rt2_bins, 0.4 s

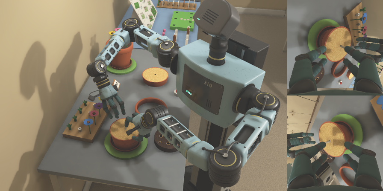R 336 -273 140, -1 61 -79, 1 -79 -61, 43, tips 18 -30 131, 19 30 131, -19 30 131, -19 -30 131. L 336 -148 140, 1 -61 -79, 1 -79 61, 43, tips 19 30 131, 19 -29 131, -19 -30 131, -19 30 131. Base. Camera 869 561 1038, -50 -60 -63, -77 63 0

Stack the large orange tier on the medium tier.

0 128 128 140 128 128 128 155 128 128 128 128 128 128 128 128 128 128 128 128 128 128 139 128 128 128 155 128 128 128 128 128 128 128 128 128 128 128 128 128 128 128
